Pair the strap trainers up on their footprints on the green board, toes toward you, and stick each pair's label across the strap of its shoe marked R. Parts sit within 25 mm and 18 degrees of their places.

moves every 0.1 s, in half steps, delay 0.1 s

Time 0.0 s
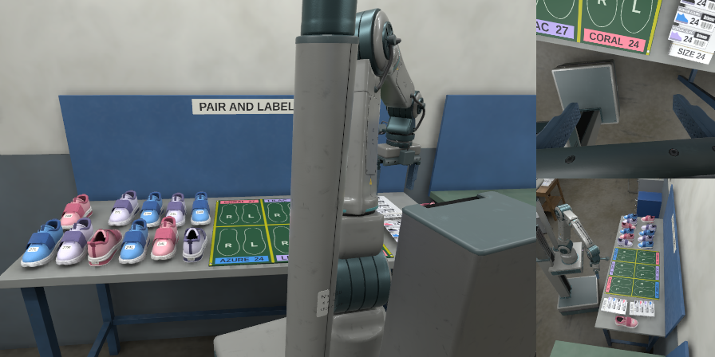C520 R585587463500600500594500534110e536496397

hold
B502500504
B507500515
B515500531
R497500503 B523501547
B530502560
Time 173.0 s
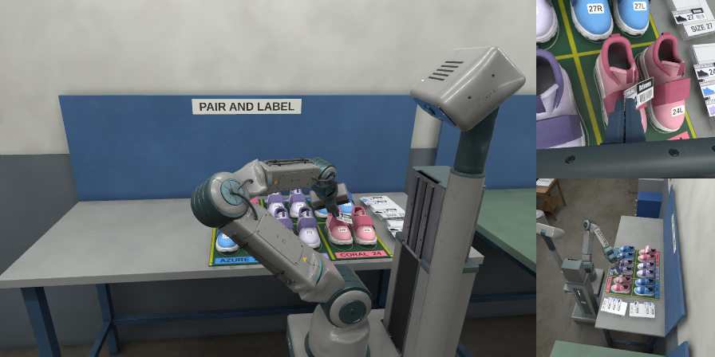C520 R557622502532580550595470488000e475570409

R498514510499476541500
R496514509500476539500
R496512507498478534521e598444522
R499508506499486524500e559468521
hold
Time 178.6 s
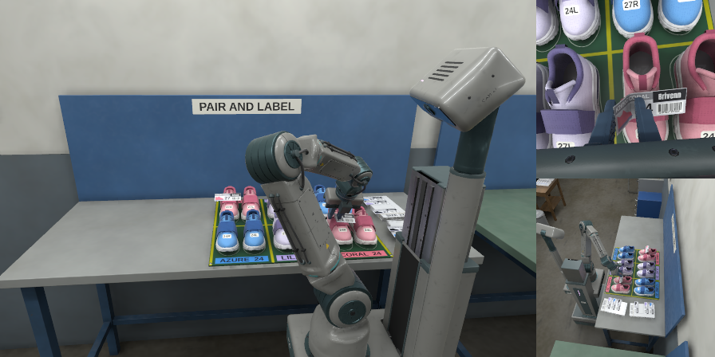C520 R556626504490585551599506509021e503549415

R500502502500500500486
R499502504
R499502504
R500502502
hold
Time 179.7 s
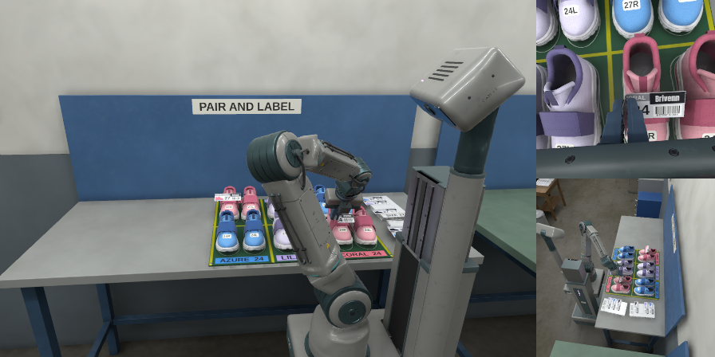C520 R556627504490585551599506509004e503549415

hold
hold
R500502502
hold
hold
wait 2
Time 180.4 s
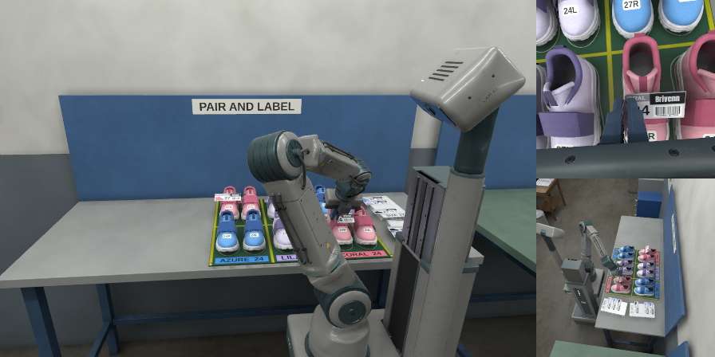C520 R556627505491585551599506509004e503549415

hold
hold
R500504502
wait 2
R498496500
R498492498
R498492498
R500496498
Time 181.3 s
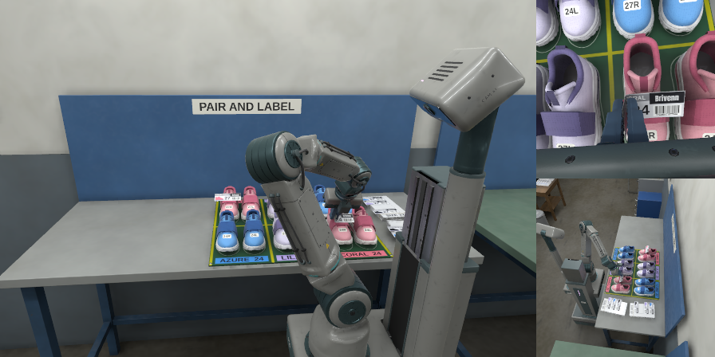C520 R556626504491585551599506509004e503549415

hold
hold
R500502502
R501506504
hold
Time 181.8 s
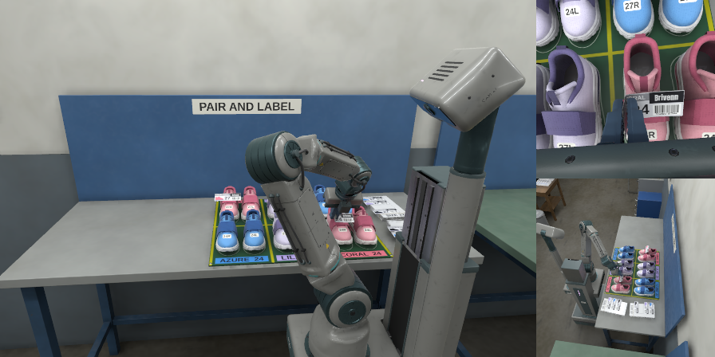C520 R556626504490585551599506509004e503549415

R500504500
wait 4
R500502502
hold
hold
hold
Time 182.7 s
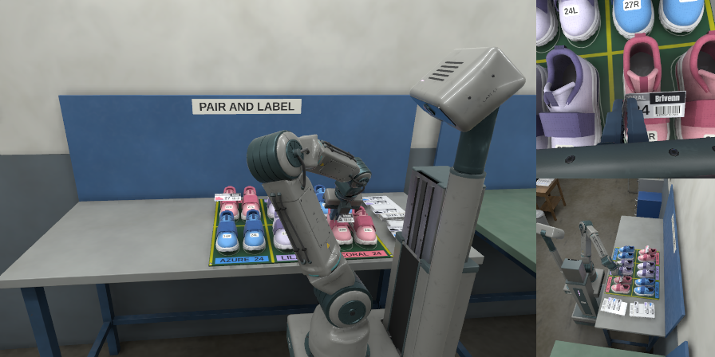C520 R556627505490585551599506509004e503549415

R500502500
R500504500
hold
hold
R500504500
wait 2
R500498500
R498492498
R500492498
hold
R500498500
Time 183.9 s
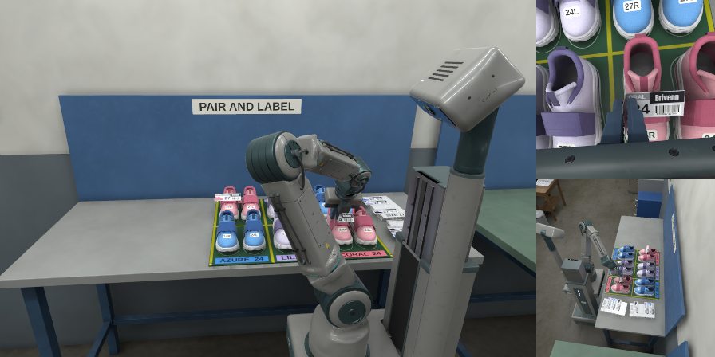C520 R556626504491585551599506509004e503549415

hold
hold
R500500500500500500526
hold
hold
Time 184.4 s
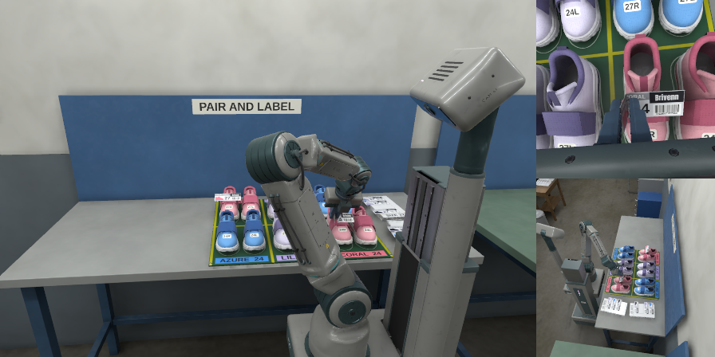C520 R556626504490585551599506509025e503549415

hold
R500500500500500500518
hold
R498500502
R494500501
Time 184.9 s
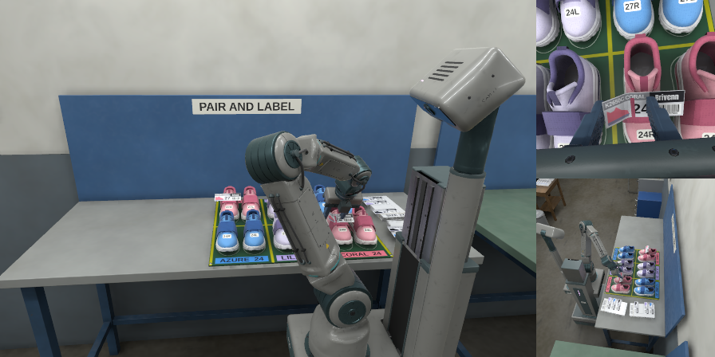C520 R556626504490585551599506509048e503549415

R492500500
R492500498
R494500499
R494500499
R500500500500500500518
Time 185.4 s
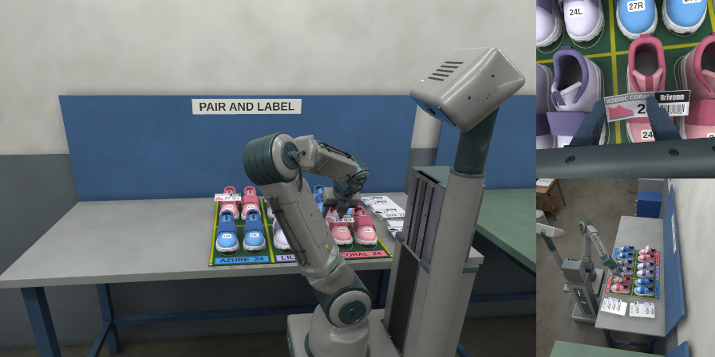C520 R554626504490585551599506509048e501550414

R510500500
R516500502
hold
hold
R500500500
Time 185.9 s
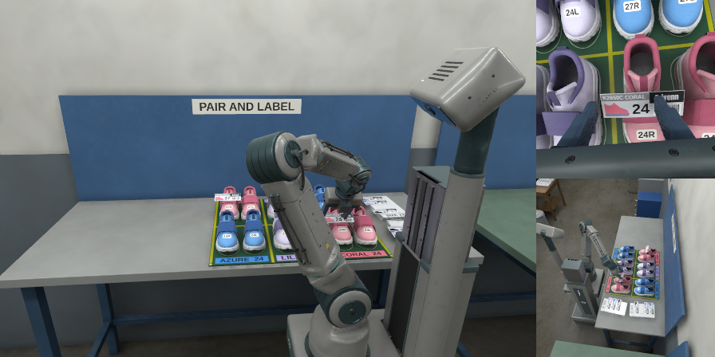C520 R556626504490585551599506509066e503549415

hold
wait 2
R502478498498500500500
R511456494495502497500
R537446482484504490500
R564454469471506483500
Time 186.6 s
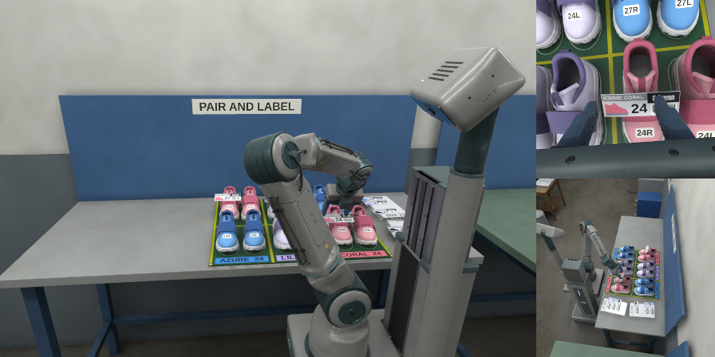C520 R557621504491586550600505509066e501550415

R589472460460506479500
R598490454452508475500
R601500453452508475500
R592500455457508474500
R571500465467506480500e518498547
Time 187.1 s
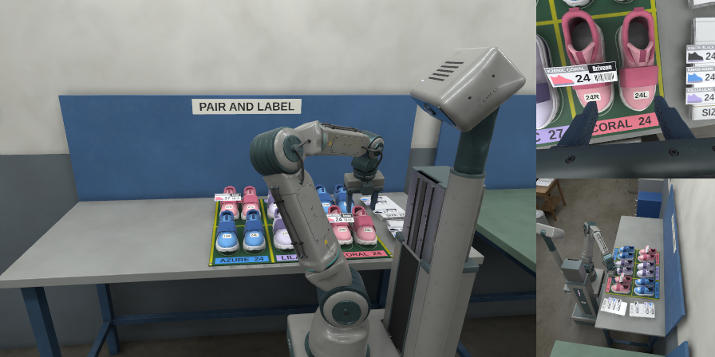C520 R578615494510598519599489504066e505548426

R546500476478504487500e509502535
R523502489487502493500e504502517
R507500495
hold
hold
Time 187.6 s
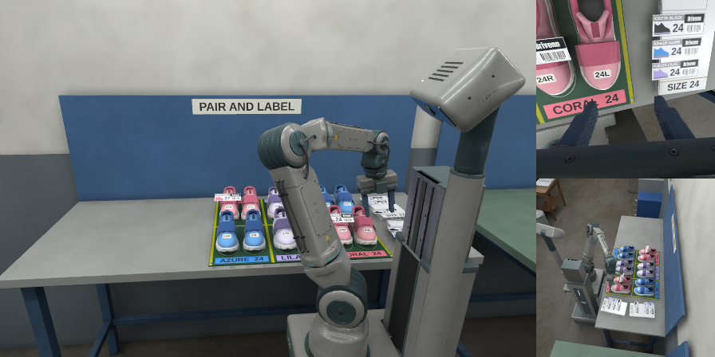C520 R588615489521598500598479503066e509548433

hold
B496500500
B483500500
B467500500
B453500500
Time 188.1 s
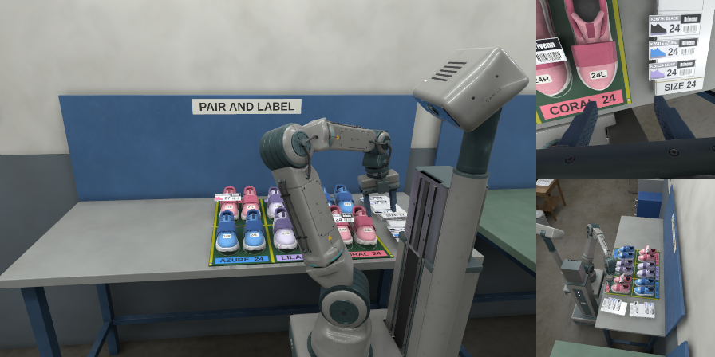C520 R592615489521598501598479503066e510548433

B450500500
B455500500
R500500500 B468500500
hold
hold
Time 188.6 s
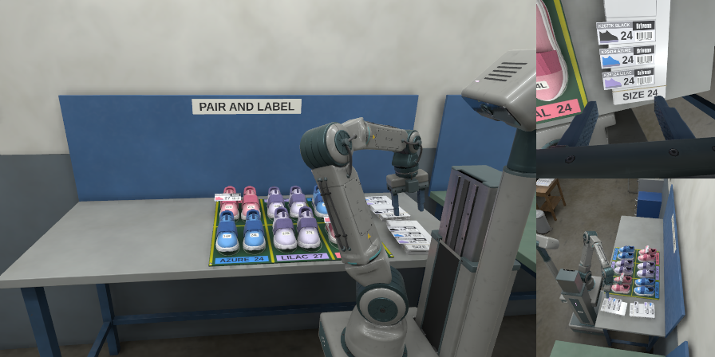C520 R613615491521598500598479503066e532548435

hold
hold
hold
hold
R500530500
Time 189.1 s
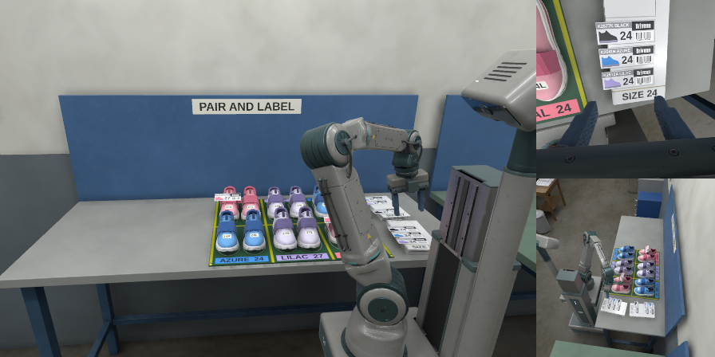C520 R613615491521598501598479503066e533548435

R502560500
R500570500
R500558500
R498534500
R500514500
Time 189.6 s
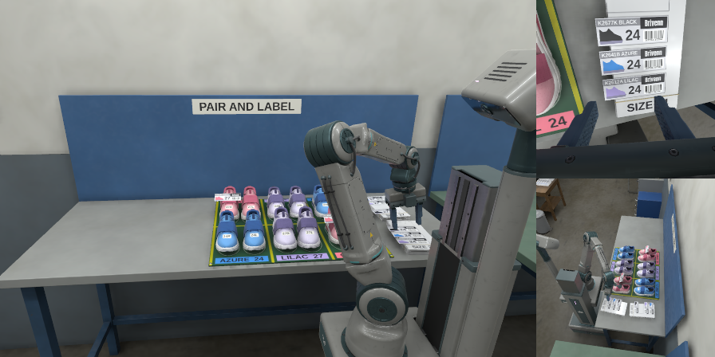C520 R613628491521598500598479503066e535548437

hold
hold
hold
R502526500500504500500
R504554501502506500500
R508566502
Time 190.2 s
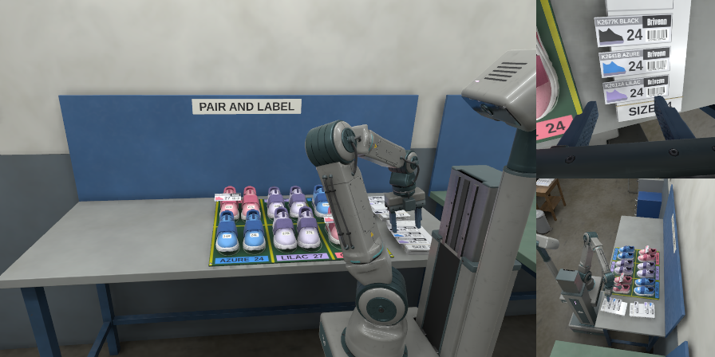C520 R613632491521598500598479502066e536547437

R510556500e526496520
R515532499
R518506500
R515486499
R512478501
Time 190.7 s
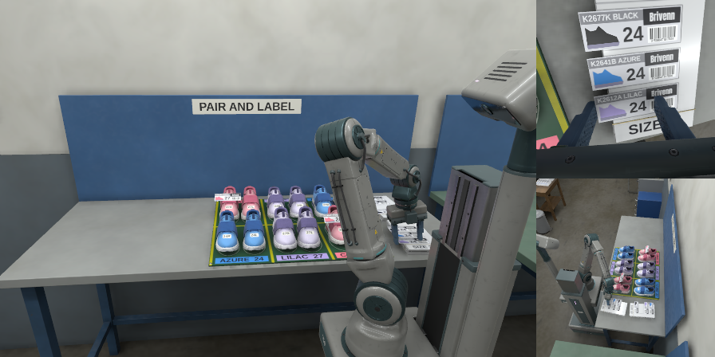C520 R617641491521598501598479500066e542546441

R510476500
R515476499
R516480500
R518484500500502500468
R514492501
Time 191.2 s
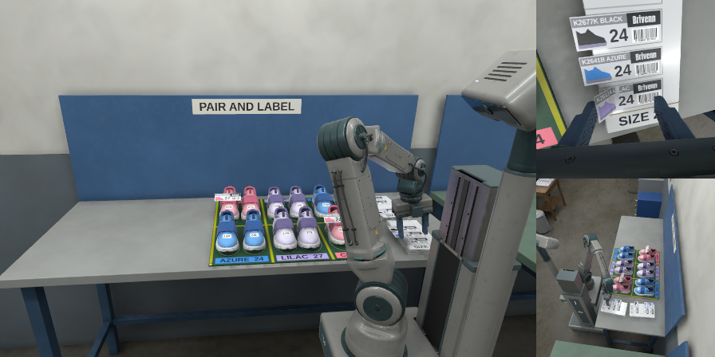C520 R620635491521598501598479501066e543546440

hold
R500500500
R498502500500500502488
R490512500499500506500
R482524500500500510500
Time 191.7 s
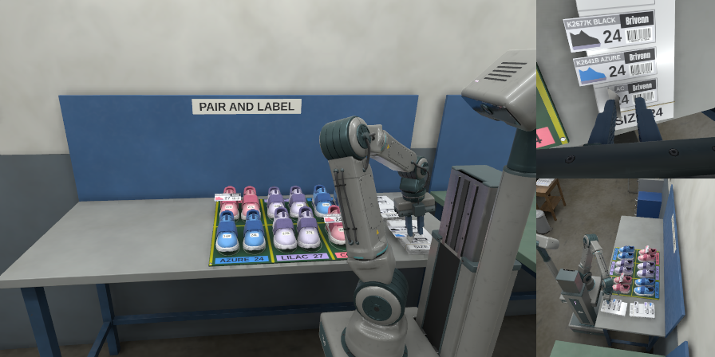C520 R621635491520598500598480500022e544545441

R480528500501498515500
R484524500501498515500
R492514500500500510500
R496510499499500504497
hold
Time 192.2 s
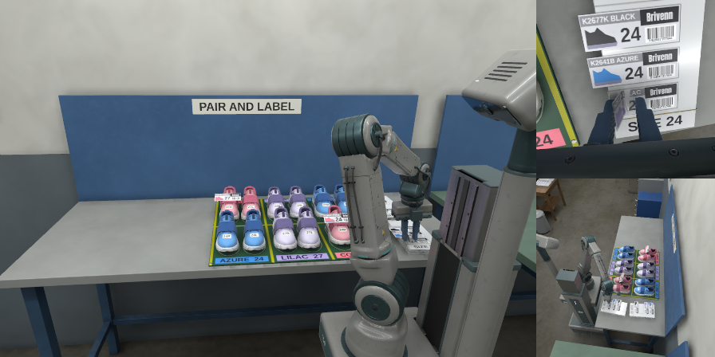C520 R617640491510600500600490501021e550544440

hold
hold
hold
hold
R500502500500502500480
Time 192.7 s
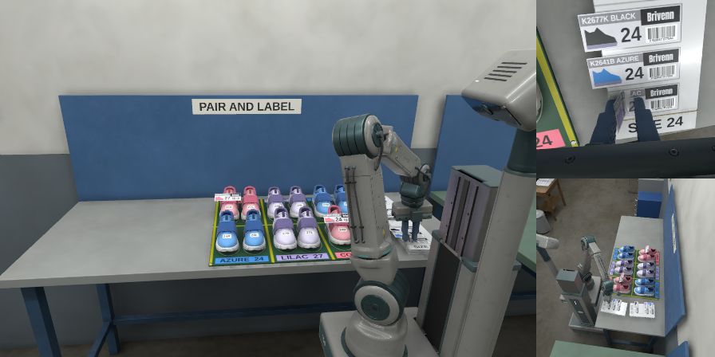C520 R617640491510600501600490501020e551543440

R500500500
hold
hold
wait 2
R506484499500500490500
R512466501500500482500
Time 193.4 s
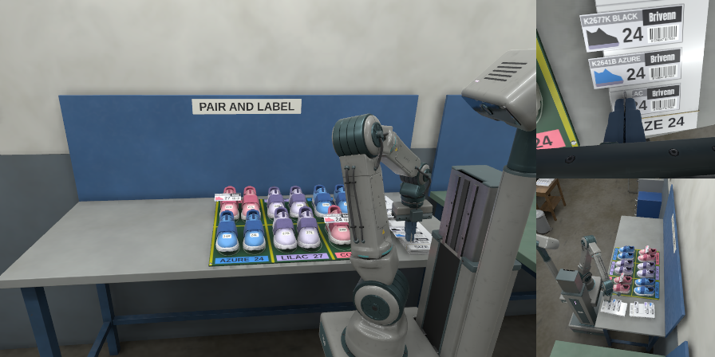C520 R617640491510599500599490500000e551543440

R524456501505500470500
R538456502510502465500
R538446502516502467500
R530430505521502472500
R518406504516502483500
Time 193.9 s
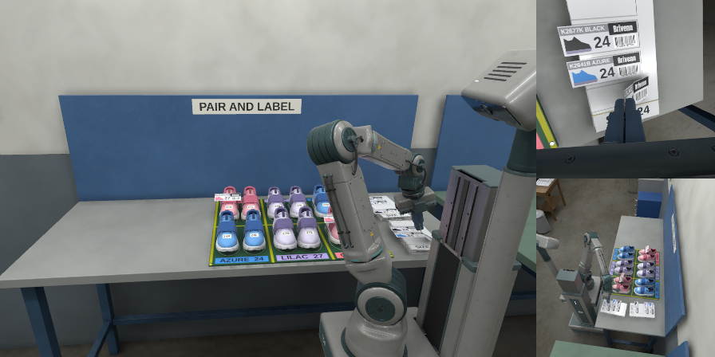C520 R624628492535593508594465497000e537547439

R501388504508502492500e460514487
R471390512505500497500e455520490
R438408523507498497500
R402446534509498498500
R383480539511500498500
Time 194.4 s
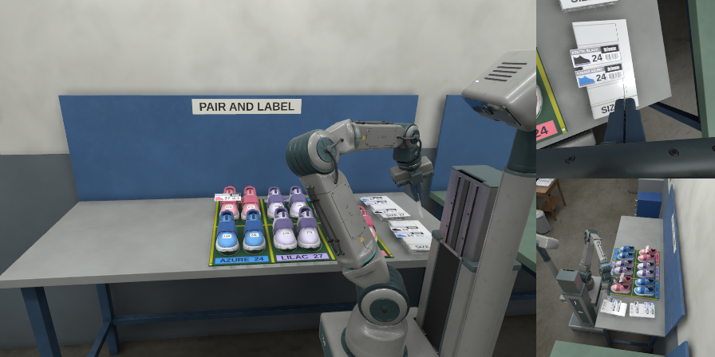C520 R617603495541590516591459494000e524552434

R372500543511500498500
R371502545513498499500
R371500545513498499500e429556470
R371500545513498499500e432558473
R371500545513498499500e440558474
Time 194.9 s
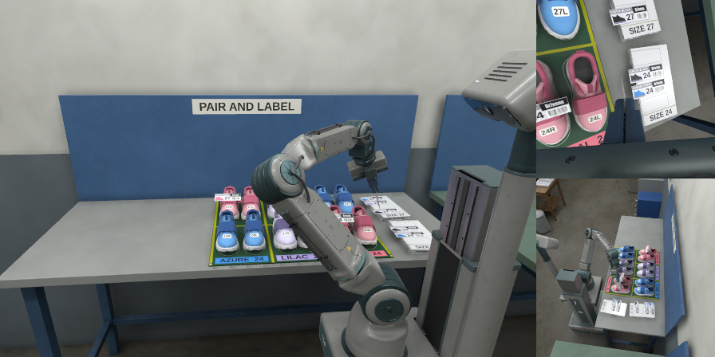C520 R585602506543587526590458490000e505564426

R373500545513498499500e448554474
R371500545513498499500e454554477
R371500545513498499500e459552483
R371500545513498499500e462552487
R374498544513498497500e466550495
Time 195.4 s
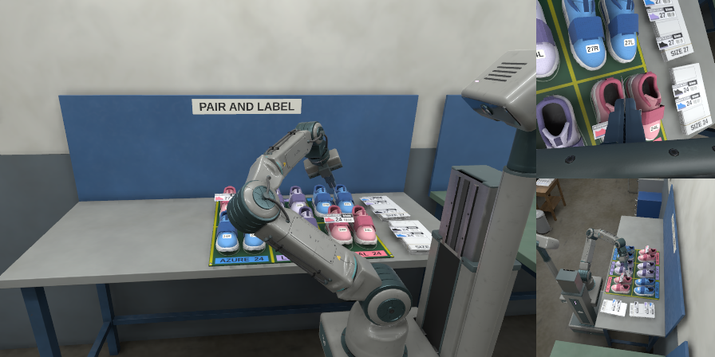C520 R553602517544582536590458487000e492579420

R374500544513498497500e469548499
R371500545513498499500e474546506
R373500545513498499500e477544513
R377504548513498499500e479542520
R394526554511498498500e481544531
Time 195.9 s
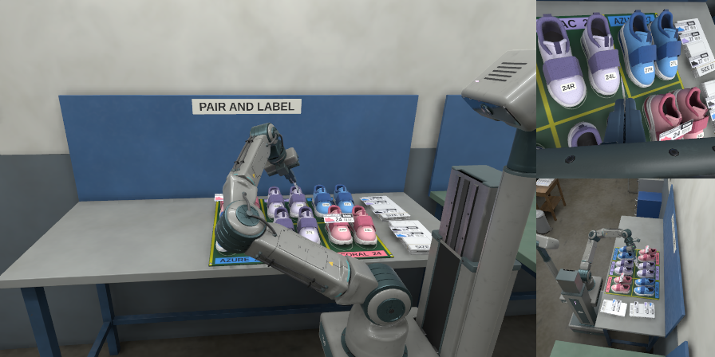C520 R520602528546577545589457483000e484591421

R417550559508498500500e483546537
R451558553e487540532
R480546536
R498526518
hold
